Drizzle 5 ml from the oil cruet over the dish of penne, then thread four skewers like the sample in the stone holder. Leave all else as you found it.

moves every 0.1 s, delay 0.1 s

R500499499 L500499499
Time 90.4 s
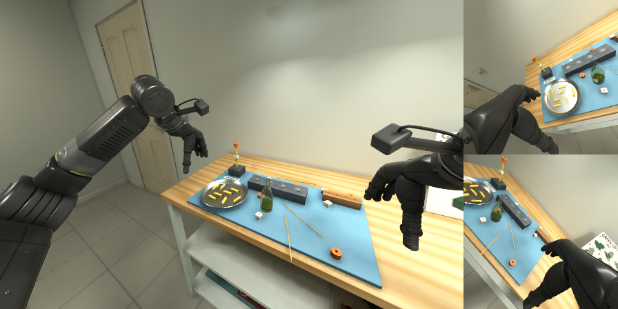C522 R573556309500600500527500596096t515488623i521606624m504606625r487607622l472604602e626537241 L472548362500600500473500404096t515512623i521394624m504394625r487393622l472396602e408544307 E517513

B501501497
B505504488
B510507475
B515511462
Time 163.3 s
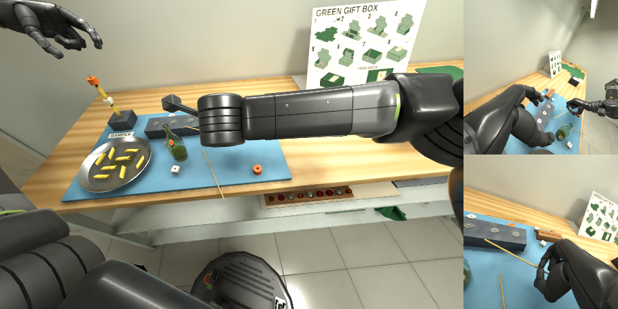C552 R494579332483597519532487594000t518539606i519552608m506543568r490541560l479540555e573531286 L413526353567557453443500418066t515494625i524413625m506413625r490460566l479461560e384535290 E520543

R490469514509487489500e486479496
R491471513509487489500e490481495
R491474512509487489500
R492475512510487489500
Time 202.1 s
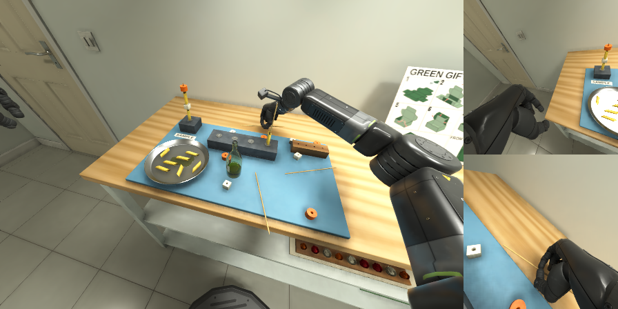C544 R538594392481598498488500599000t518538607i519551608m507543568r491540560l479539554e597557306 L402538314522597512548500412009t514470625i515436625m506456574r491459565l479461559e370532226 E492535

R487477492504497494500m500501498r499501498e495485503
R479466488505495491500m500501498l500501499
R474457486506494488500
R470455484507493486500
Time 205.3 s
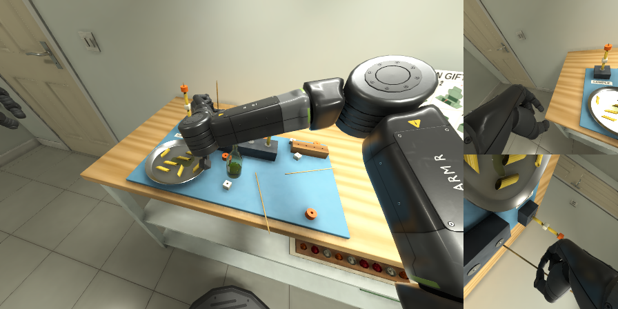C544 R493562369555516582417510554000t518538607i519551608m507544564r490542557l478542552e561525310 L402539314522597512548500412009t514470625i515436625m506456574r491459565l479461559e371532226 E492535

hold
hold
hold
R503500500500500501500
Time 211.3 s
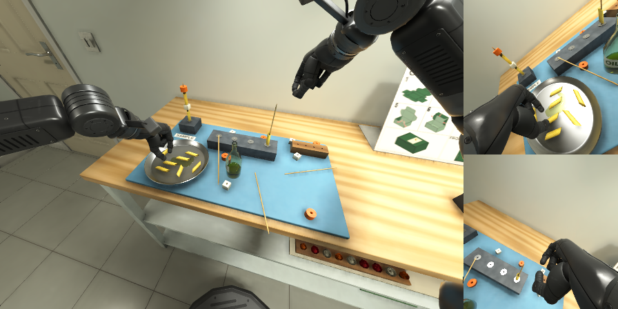C544 R544541352474596505521501598006t518532607i518562608m506544574r490540566l479539560e612535294 L453584338503600500473501404008t515470625i515437625m506456575r491459565l479461559e385532263 E492535

R499499498 L499499499
hold
R499499499
hold
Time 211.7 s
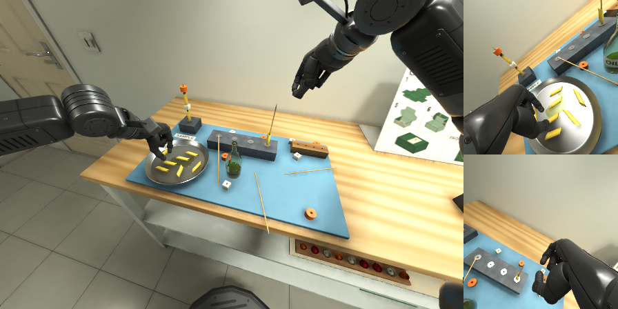C544 R544541352474597505521501598006t518532607i518562608m506544574r490540566l479539560e612535294 L453584338503600500473501404008t515470625i515437625m506456575r491459565l479461559e385532263 E492535

hold
hold
Lt500501500i500498501
Lt499510501i499487502
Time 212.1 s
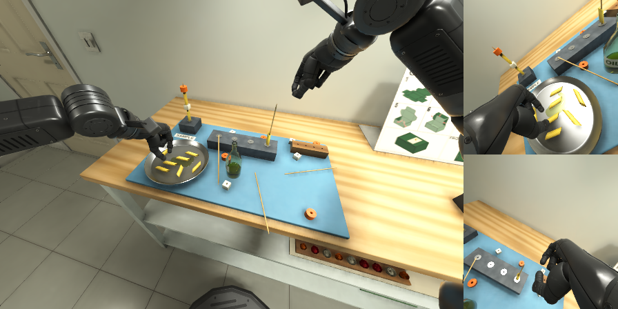C544 R544541352474597505521501598006t518532607i518562608m506544574r490540566l479539560e612535294 L453584338503600500473501404008t515470625i515437625m506456575r491459565l479461559e385532263 E492535

Lt499525502i499472502
Lt500535499i500464498
Lt501533497i501471496
hold
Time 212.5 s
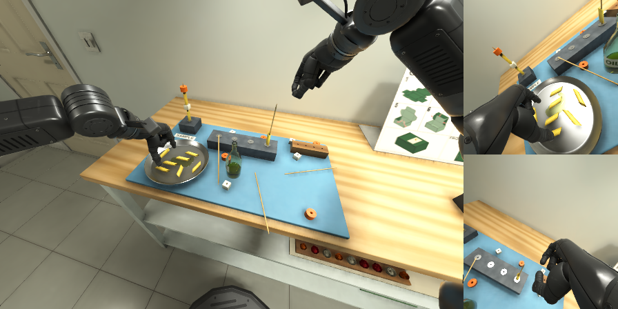C544 R544541352474597505521501598006t518532607i518562608m506544574r490540566l479539560e612535294 L453584338503600500473501404053t515498626i515404627m506456575r491459565l479461559e385532263 E492535

hold
hold
hold
hold
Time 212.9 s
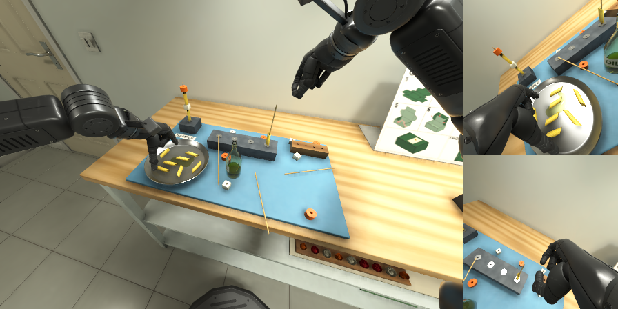C544 R544541352474597505521501598006t518532607i518562608m506544574r490540566l479539560e612535294 L453584338503600500473501404071t515512623i515396624m506456575r491459565l479461559e385532263 E492535

hold
hold
hold
hold
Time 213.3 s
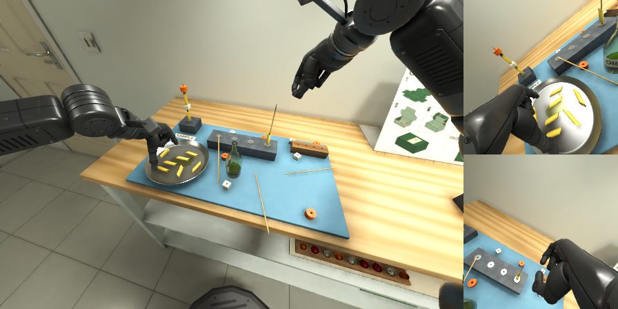C544 R544541352474597505521501598006t518532607i518562608m506544574r490540566l479539560e612535294 L453584338503600500473501404071t515512623i515396624m506456575r491459565l479461559e385532263 E492535

Lt500496501i500501500
L502499499500503500500t500489501i500506501
L506499500500505500500t500485501i500511501
L509499500501507501500t500487498i500509500
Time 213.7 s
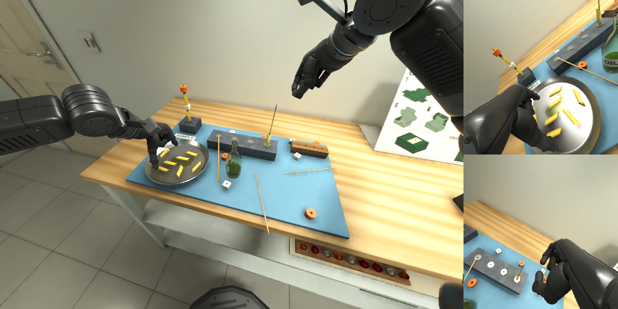C544 R544541352474597505521501598006t518532607i518562608m506544574r490540566l479539560e612535294 L454584338503600499470500405061t515505624i515402626m506456575r491459565l479461559e385532263 E492535

L511499500502509501500t500489492
L513499499502511501500t500488484i499508490e505498506
L514499500501512501500t500490485i499510485
L515498500502513501500t501490489i501511483
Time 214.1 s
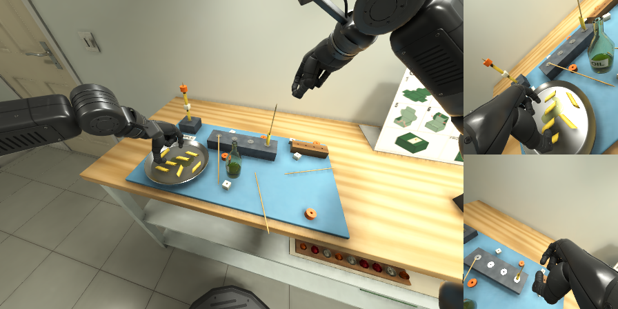C544 R544541352474597505521501598006t518532607i518562608m506544574r490540566l479539560e612535294 L459584339502600501457502410037t516488613i515415621m506456575r491459565l479461559e386532265 E492535

L515499500502513501500t501489496i502509490
L515499500502513501500t501490499i502510496
L514499499501513501500t501489500i501510500
L514499499502513501500t500493500i501512500
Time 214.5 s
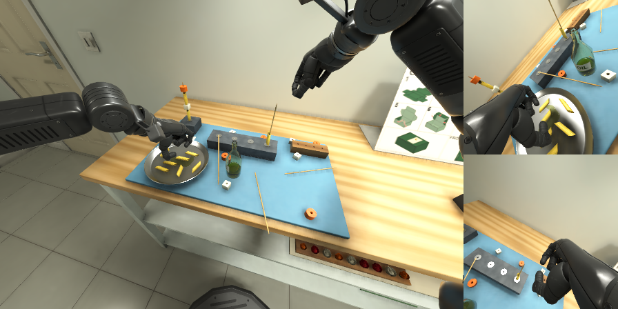C544 R544541352474597505521501598006t518532607i518562608m506544574r490540566l479539560e612535294 L465584339500600503441503419018t517475607i517428608m506456575r491459565l479461559e389533269 E492535

L514499500502512501500t500496500i500505500
L515500500502513501500t501498500i501506500
L514499500502513501500t500503500i501503499m500500499
L513498500502512501500t500497497i502511496m500500497r499500499l500500499
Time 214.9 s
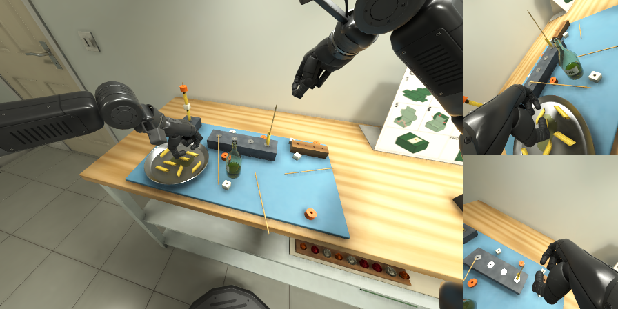C544 R544541352474597505521501598006t518532607i518562608m506544574r490540566l479539560e612535294 L471584340499600506427503432008t518469607i518437608m506456575r491459565l479461559e391534272 E492535

L514499499502512502500t500499500i500501500m500501500r500501501l500500501e509501509
L514500499502513502500t500498500i499500501m500500501e510502510
L514499499502513501500t501493497i501504498m500500499r500500499l500500499e510504510
L514499500501513501500t500499500i500498500m500500501r499500500l500501500e510505510
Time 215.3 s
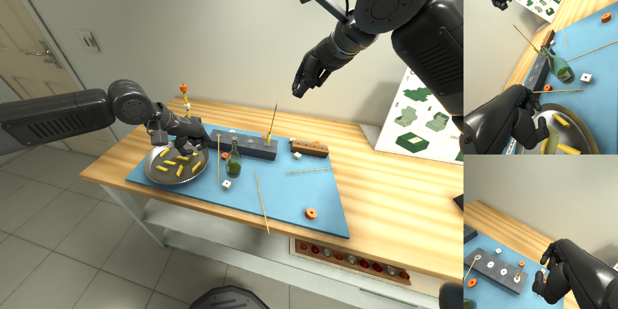C544 R544541351474597505521501598006t518532607i518562608m506544574r490540566l479539560e612535293 L477584340498600509416503447004t517468606i518440607m506456574r490460566l479461560e395535276 E492535

L514499500501513501500m500500501l501500500e511504510
L514500500502513501500r500500501l500500501
L514498500502513501500
L514499499502513501500
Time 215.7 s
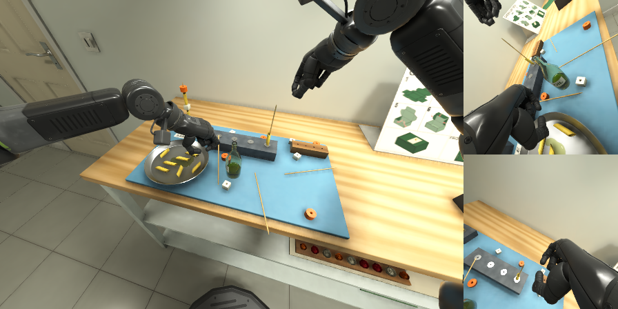C544 R544541352474596505521501598006t518532607i518562608m506544574r490540566l479539560e612535294 L483584341498599511407502463004t518467606i518439607m506456574r490460566l479461560e399537280 E492535

L514499500502512501500
L514500500502512501500
L513499499501512501500
L512499499501511501500
